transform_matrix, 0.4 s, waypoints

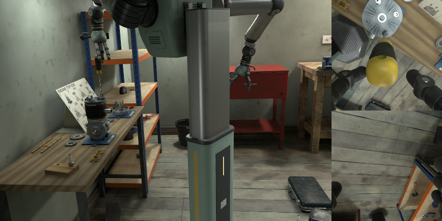R 94 -634 202, 26 5 -96, 62 76 21, 117, tips 0 -68 145, 23 67 147, 0 67 147, -23 67 147. L 542 24 439, 0 0 -100, 88 -47 0, 49, tips 0 34 145, 23 -103 129, 0 -32 147, -23 -102 129. Base. Camera -784 1033 596, 64 -72 -27, -76 -65 -5
right matrix: -0.742 0.616 0.264 0.094 0.649 0.759 0.050 -0.634 -0.170 0.209 -0.963 0.202; gripper: 0.117; thumb: 0.000 -0.068 0.145; index: 0.023 0.067 0.147; middle: 0.000 0.067 0.147; ring: -0.023 0.067 0.147
left matrix: 0.469 0.883 0.002 0.542 0.883 -0.469 -0.004 0.024 -0.002 0.003 -1.000 0.439; gripper: 0.049; thumb: 0.000 0.034 0.145; index: 0.023 -0.103 0.129; middle: 0.000 -0.032 0.147; ring: -0.023 -0.102 0.129
base: 0.000 0.000 0.000

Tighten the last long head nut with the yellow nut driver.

right matrix: -0.742 0.616 0.265 0.094 0.649 0.759 0.050 -0.634 -0.170 0.209 -0.963 0.202; gripper: 0.118; thumb: 0.000 -0.069 0.145; index: 0.023 0.066 0.147; ring: -0.023 0.066 0.147
left matrix: 0.469 0.883 0.002 0.541 0.883 -0.469 -0.004 0.032 -0.002 0.003 -1.000 0.438; gripper: 0.048; thumb: 0.000 0.035 0.145; index: 0.023 -0.102 0.129
